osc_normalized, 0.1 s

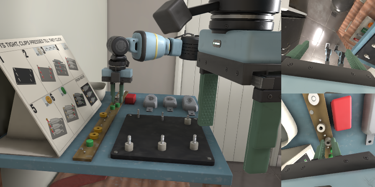R 576 -482 27, 0 0 -100, -97 24 0, 19. L 492 207 182, 0 0 -100, 0 -100 0, 110. Base. Camera 640 464 303, -16 -95 -25, -99 15 3

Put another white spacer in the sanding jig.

[0.001, 0.000, 0.013, 0.000, 0.000, 0.000, 1.00, 0.000, 0.000, 0.000, 0.000, 0.000, 0.000, -1.00, 0.000, 0.000, 0.000]
